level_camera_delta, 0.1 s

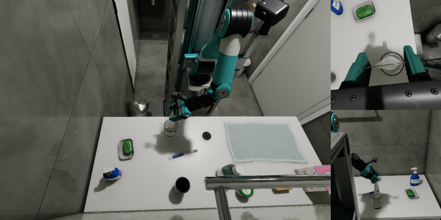R 67 667 377, -71 70 -4, -5 0 100, 58. Camera 915, 4 86 51, 100 -4 0

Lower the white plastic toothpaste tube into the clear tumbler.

R501536500500500500499
